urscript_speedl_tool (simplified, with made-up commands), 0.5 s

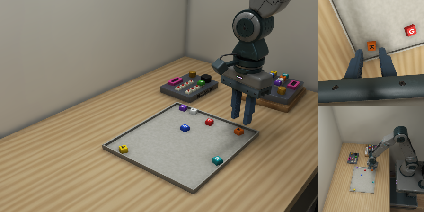R 207 446 830, 0 100 0, -62 0 78, 27. Base. Camera 1318, 1 45 89, 100 -2 0

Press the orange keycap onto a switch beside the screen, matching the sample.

speedl(in_tool([0.004, 0.002, 0.034, 0.00, 0.00, 0.00]), a=5)
rq_move(193)
set_base([0.000, 0.000, 0.000])
